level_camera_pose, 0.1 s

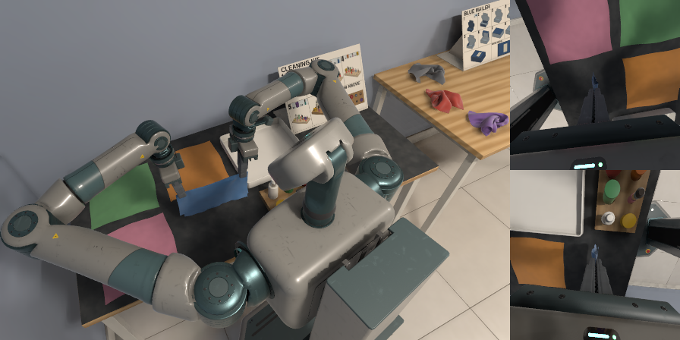R -72 830 727, -9 100 -2, 37 2 -93, 2. L -268 830 648, 7 100 5, -37 -2 93, 2. Base. Camera 1810, -3 75 66, 100 4 0
R482708432491600498537502407002 L433708412507600505463498593002 B500500500

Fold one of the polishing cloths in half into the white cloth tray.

R484708440490599502538506408004 L436707420506599509462494592004
